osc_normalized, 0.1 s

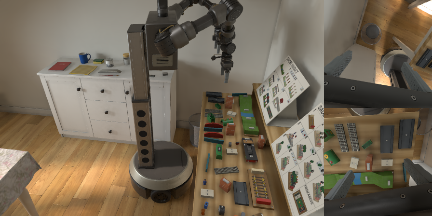R 457 -2 1016, 0 0 -100, 0 100 0, 110. L 482 438 1060, 0 0 -100, 0 -100 0, 110. Base. Camera 80 -1457 1716, -3 84 -54, 100 2 -3

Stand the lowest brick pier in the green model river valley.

[0.000, 0.000, 0.000, 0.000, 0.000, 0.000, -1.00, 0.000, 0.000, 0.000, 0.000, 0.000, 0.000, -1.00, 0.000, 0.000, -0.020]
